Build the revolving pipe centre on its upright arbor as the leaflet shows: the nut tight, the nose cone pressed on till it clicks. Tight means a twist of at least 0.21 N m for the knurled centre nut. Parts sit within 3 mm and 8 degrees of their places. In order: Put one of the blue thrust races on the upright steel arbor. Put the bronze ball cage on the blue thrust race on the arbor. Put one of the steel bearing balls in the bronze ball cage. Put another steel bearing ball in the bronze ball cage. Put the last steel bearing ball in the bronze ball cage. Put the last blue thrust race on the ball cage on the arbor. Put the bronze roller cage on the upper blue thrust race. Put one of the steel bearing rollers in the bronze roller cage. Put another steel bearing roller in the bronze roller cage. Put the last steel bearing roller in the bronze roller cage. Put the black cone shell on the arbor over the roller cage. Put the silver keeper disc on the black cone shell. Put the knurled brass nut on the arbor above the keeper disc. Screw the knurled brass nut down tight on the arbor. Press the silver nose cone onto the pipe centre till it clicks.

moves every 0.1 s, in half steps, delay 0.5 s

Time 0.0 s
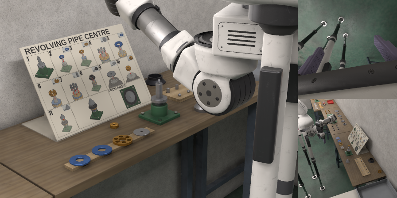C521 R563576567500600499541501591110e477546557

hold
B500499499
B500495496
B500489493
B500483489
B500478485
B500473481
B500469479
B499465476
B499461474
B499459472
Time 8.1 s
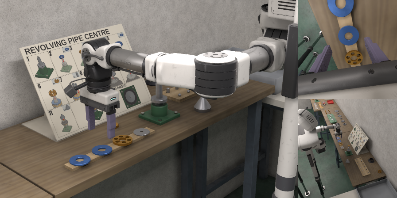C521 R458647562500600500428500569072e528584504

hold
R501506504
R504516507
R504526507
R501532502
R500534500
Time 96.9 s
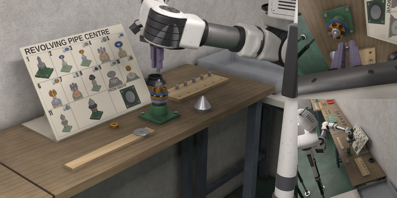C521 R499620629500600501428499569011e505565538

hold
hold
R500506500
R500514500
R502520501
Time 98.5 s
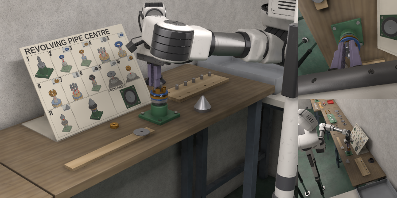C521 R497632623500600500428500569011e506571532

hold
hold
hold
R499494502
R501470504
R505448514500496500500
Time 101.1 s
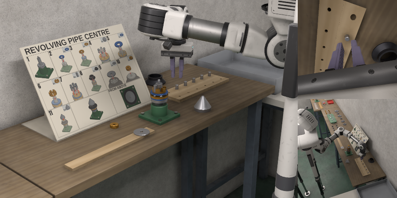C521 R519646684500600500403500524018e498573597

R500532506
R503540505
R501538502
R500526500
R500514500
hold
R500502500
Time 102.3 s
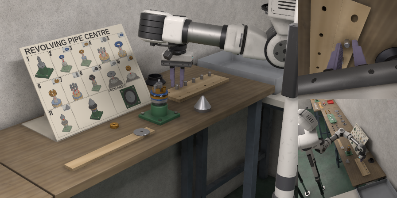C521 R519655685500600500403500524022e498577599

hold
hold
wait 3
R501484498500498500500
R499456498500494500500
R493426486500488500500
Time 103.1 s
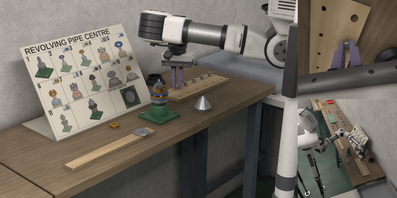C521 R519655685500600500403500524011e498578599

R486408465500482500500
R478408441500478500500
R471420422501476498500
R466434410499474498500
R464446402498474499500
R463454397498476499500e509476393
R461462395500476500500
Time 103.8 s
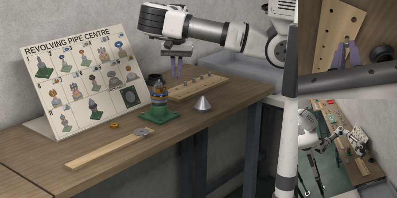C521 R518639680500600500401500515011e497567590

R460472392500476500500
R459480390498474499500
R465496404498478499500
R475514431498482499500
R485524461500488500500
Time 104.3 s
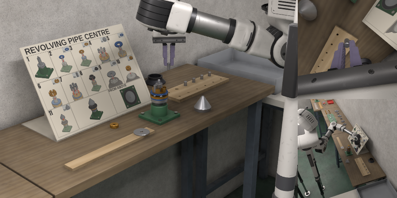C521 R509624656500600501400500493011e499559563

R492520483
R497510495
hold
hold
hold
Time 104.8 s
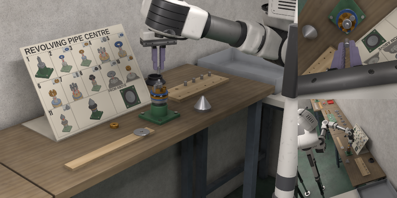C521 R500622634500600500403500475011e505558543

hold
R502506501
R502514501
R502520501
R501522498
R501518498
R501514498
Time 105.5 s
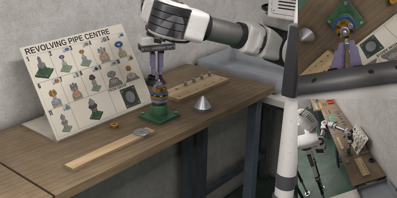C521 R499624632500600500404500473011e505559541

R500518500
R500520500
R500514500
hold
hold
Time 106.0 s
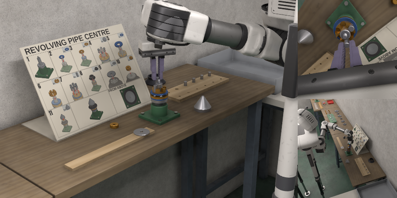C521 R500629632500600500404500473011e504562541

R500500500
R500500500500500500514
R500500500500500500507
hold
hold
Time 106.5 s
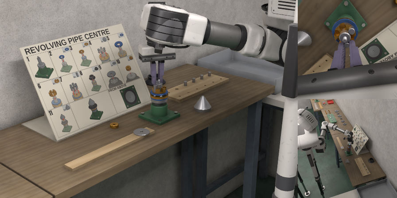C521 R500632632500600500404500473011e504563541

hold
hold
R500496500
R501472504500502500500
R505450512500508500500
R520454542500520500500
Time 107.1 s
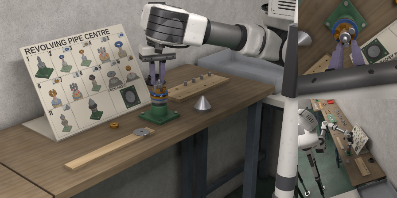C521 R500632632500600500404500473018e504563541

R533476573498532499500
R540494593498540499500
R542502594500540500500
R544508592500540500500
R544510592500540500500
R542516594500540500500
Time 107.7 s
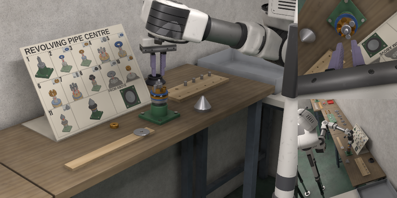C521 R502624638500600500402500482018e502559549

R542520594502540501500
R542524592502542501500
R541528589502542501500
R540538585500540500500
R537546580500540500500
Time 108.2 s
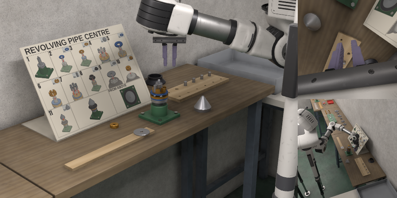C521 R513625662500600499402500518018e497562575

R530558566500538500500
R522562549502534501500
R512552526502522501500
R506534510502512501500
R500516500
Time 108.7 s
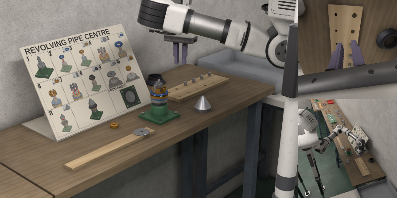C521 R524633685500600499415500552018e499569600

R500504500500502500500
hold
R500500500
hold
hold
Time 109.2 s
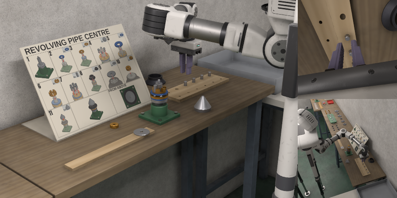C521 R528645693500600500428500569018e501576607

R501516502500500500504
R503532503
R503540503
R501536502
R501526502
R502516501
hold
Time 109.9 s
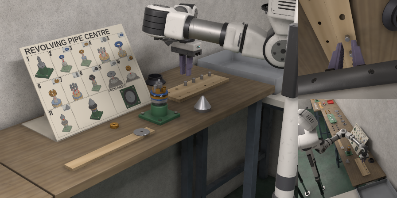C521 R528648694500600500428500570018e501577608

hold
hold
R500500500500500500485
hold
hold
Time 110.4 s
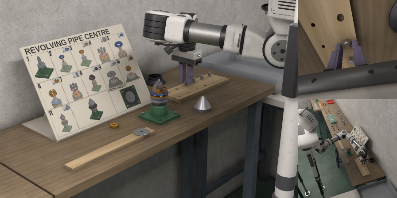C521 R529655694500600500428500570022e501580609

hold
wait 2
R499484498500502500500
R497454495500508500500
R494428482500518500500
R488414460500530500500e487464449
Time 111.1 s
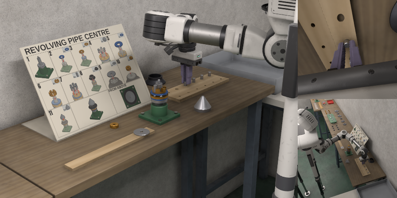C521 R529655694500600500428500570011e501580609

R479416437500538500500
R472426418500540500500
R469440407498540499500
R468450401498540499500
R467458396498542499500
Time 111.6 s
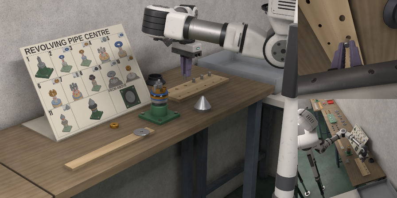C521 R527642690500600500437500578011e499574604

R466466394498542499500
R466472392498540499500
R467476390498540499500
R465480389498540499500
R465484389498542499500
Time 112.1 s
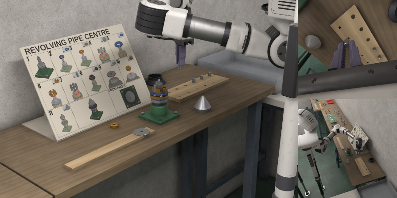C521 R520627667500600501469499595011e496567578

R467494396498540499500
R471508412498534499500
R481518439500524500500
R491522471500514500500
R498518493
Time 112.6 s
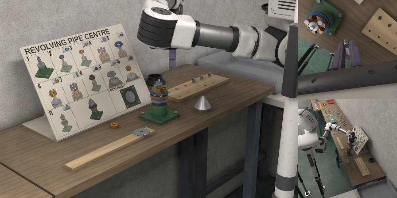C521 R511621639500600500505500600011e500569548

R500510500
hold
hold
hold
hold
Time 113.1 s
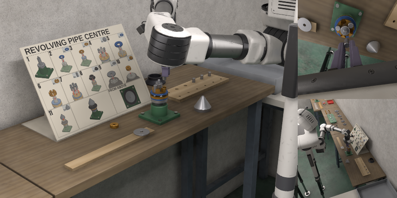C521 R507624625500600500524500597011e505573534

R500506500
R500514500
R499520502
R499522502
R498518501
R498514499
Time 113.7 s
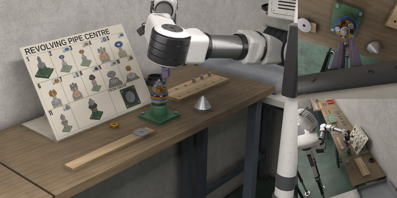C521 R507625625500600500524500597011e505574534

R500516500
R500520500
R500516500
hold
hold
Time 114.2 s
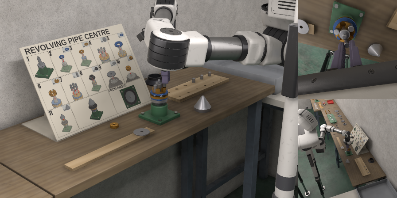C521 R506630626500600500524500597011e504576535

hold
R500498500500500500514
R500500500500500500507
R500500500
hold
hold
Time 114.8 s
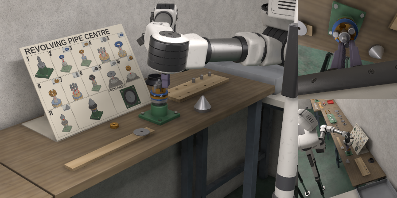C521 R506632626500600500524500597011e504578534

hold
R499484502
R501458504
R511450530
R525464569
R538484601
R541496612
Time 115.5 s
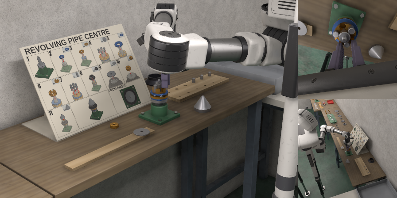C521 R506632626500600500524500597018e504577535

R543504613
R541508610
R541512610
R541514610
R541518610
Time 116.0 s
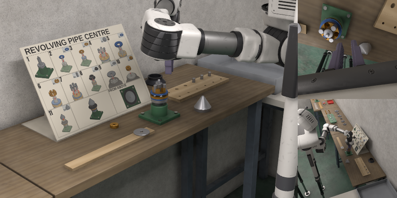C521 R512624641500600500524500597018e498571554

R540522608
R540528608
R539536605
R536546598500502500500
R531560587
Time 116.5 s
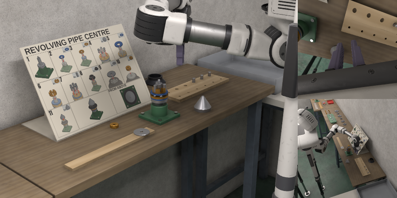C521 R523626669500600500524500597018e496571586

R523562564
R512554534
R503536511
hold
hold
